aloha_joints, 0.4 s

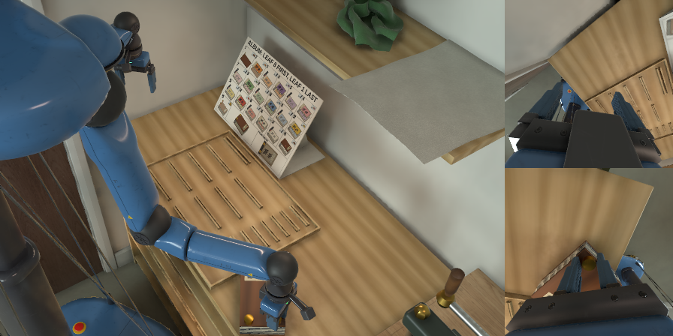R joints 82 5 88 0 -93 -167, 131 -597 868, 0 1 -100, -99 10 0, 31. L joints -10 30 80 0 -110 25, 596 125 1026, 0 0 -100, 26 -96 0, 94. Torso joints 806. Base. Camera -533 -852 2136, 63 31 -72, 45 -89 1
[-0.173, 0.521, 1.402, 0.001, -1.920, 0.440, 1.00, 1.438, 0.082, 1.541, 0.001, -1.628, -2.909, 0.33, 0.806, 0.000, 0.000, 0.000]

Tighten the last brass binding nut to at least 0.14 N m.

[-0.173, 0.521, 1.402, 0.001, -1.920, 0.440, 1.00, 1.439, 0.080, 1.543, 0.001, -1.628, -2.909, 0.15, 0.806, 0.000, 0.000, 0.000]
